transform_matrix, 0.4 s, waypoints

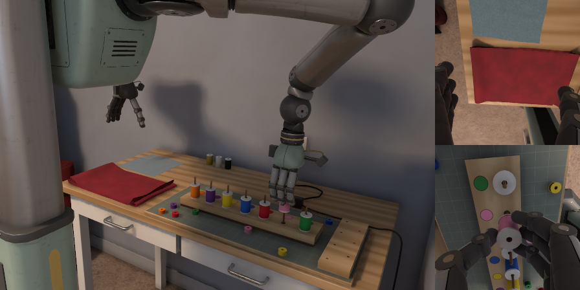R 403 -343 115, -4 0 -100, -100 -2 4, 24, tips 0 -20 145, 23 14 146, 0 22 147, -23 12 146. L 480 318 213, 0 0 -100, 0 -100 0, 126, tips 0 76 145, 23 -74 147, 0 -74 147, -23 -74 147. Base. Camera -423 -632 501, 82 50 -28, 53 -85 3
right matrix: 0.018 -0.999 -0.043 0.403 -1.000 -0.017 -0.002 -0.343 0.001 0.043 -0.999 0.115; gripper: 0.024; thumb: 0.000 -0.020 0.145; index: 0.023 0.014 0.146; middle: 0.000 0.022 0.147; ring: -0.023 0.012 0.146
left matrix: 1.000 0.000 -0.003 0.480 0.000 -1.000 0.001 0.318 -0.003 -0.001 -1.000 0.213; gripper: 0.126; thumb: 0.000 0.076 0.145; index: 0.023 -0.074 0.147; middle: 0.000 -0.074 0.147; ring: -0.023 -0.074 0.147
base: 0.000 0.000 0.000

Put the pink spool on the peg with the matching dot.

right matrix: 0.017 -0.999 -0.043 0.404 -1.000 -0.017 -0.001 -0.343 0.000 0.043 -0.999 0.080; gripper: 0.010; thumb: 0.000 -0.014 0.143; middle: 0.000 0.012 0.144
left matrix: 1.000 0.000 -0.003 0.480 0.000 -1.000 0.000 0.318 -0.003 0.000 -1.000 0.213
